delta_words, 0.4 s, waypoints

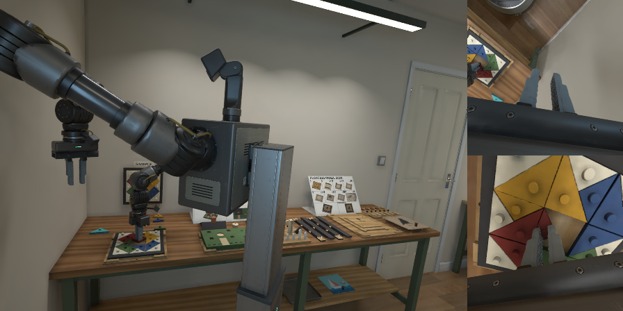R -421 596 1109, 0 100 0, 78 0 -63, 10. L -468 215 720, 0 100 0, -66 0 -75, 19. Base. Camera 1434, 1 14 99, 100 -8 0

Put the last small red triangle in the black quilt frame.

R right 0 open 15 L right 0 B500500500
